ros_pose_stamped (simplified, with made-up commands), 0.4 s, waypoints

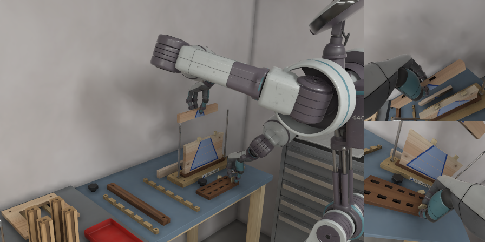R 470 -95 41, 10 0 -100, 97 -24 10, 7, tips 22 39 153, 23 78 155, 9 54 93. L 699 -77 332, 1 0 -100, -100 2 -1, 13, tips 22 -42 152, 30 -75 154, 6 -75 154. Base. Camera -468 1262 894, 65 -68 -33, -72 -70 3
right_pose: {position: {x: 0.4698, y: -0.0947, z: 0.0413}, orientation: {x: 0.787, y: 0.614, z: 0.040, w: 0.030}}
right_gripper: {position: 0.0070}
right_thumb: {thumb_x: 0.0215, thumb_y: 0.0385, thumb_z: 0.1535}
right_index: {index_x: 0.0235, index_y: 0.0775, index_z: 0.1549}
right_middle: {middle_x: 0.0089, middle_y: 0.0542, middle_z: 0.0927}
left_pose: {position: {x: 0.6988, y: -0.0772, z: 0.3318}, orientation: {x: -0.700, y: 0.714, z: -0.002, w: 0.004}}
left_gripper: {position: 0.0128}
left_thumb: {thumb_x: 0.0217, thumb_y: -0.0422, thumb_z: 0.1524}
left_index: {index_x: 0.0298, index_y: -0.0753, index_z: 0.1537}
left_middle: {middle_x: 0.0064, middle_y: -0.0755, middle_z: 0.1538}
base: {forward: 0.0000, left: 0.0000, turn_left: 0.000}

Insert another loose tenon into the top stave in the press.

right_pose: {position: {x: 0.4698, y: -0.0944, z: 0.0417}, orientation: {x: 0.787, y: 0.615, z: 0.040, w: 0.030}}
right_thumb: {thumb_x: 0.0216, thumb_y: 0.0391, thumb_z: 0.1533}
right_index: {index_x: 0.0237, index_y: 0.0772, index_z: 0.1548}
right_middle: {middle_x: 0.0089, middle_y: 0.0542, middle_z: 0.0922}
left_pose: {position: {x: 0.6623, y: -0.0911, z: 0.2712}, orientation: {x: -0.700, y: 0.714, z: -0.001, w: 0.003}}
left_gripper: {position: 0.0000}
left_thumb: {thumb_x: 0.0247, thumb_y: -0.0692, thumb_z: 0.1417}
left_index: {index_x: 0.0291, index_y: -0.0569, index_z: 0.1466}
left_middle: {middle_x: 0.0067, middle_y: -0.0654, middle_z: 0.1497}
